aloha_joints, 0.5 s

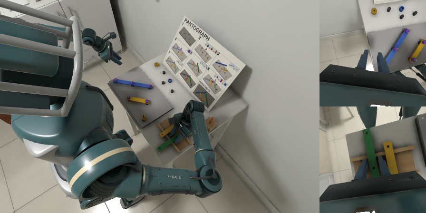R joints 59 34 -81 92 -90 99 -121, 348 -142 22, -50 0 -87, -1 100 0, 32. L joints 91 104 -111 132 -108 46 7, 348 366 115, 45 -20 -87, -41 -91 0, 27. Torso joints 370. Base. Camera 119 -406 928, 26 43 -87, 82 -57 -4
[1.589, 1.813, -1.941, 2.300, -1.884, 0.799, 0.126, 0.25, 1.034, 0.587, -1.420, 1.614, -1.577, 1.720, -2.120, 0.29, 0.370, 0.000, 0.000, 0.000]

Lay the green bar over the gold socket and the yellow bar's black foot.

[1.589, 1.813, -1.941, 2.300, -1.883, 0.799, 0.126, 0.24, 1.034, 0.587, -1.420, 1.613, -1.578, 1.719, -2.120, 0.13, 0.370, 0.000, 0.000, 0.000]
